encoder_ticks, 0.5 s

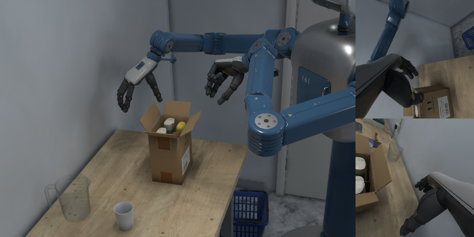R joints 36 73 -22 115 64 -78 31, 681 -491 231, 0 0 -100, 100 0 0, 136, tips 21 -15 175, 30 148 177, 6 149 178, -18 150 173, -40 147 146. L joints 83 -2 -78 128 42 -89 17, 439 -275 291, 64 -2 -77, 4 100 1, 62, tips 22 -25 176, 33 -108 178, 9 -108 178, -14 -57 93, -30 -55 84. Torso joints 445. Camera 1319 1247 1165, -37 -79 -48, -89 44 -5
2461,2874,1799,3352,2778,1163,2396,136,21,-15,175,30,148,177,6,149,178,-18,150,173,-40,147,146,2991,2030,1159,3503,2521,1041,2237,62,22,-25,176,33,-108,178,9,-108,178,-14,-57,93,-30,-55,84,445

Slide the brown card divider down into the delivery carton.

2461,2874,1799,3352,2778,1162,2396,136,21,-15,175,30,148,177,6,149,178,-18,150,173,-40,147,146,2989,2043,1216,3499,2608,1052,2221,62,21,-25,176,33,-107,178,9,-108,178,-14,-58,93,-30,-56,84,444
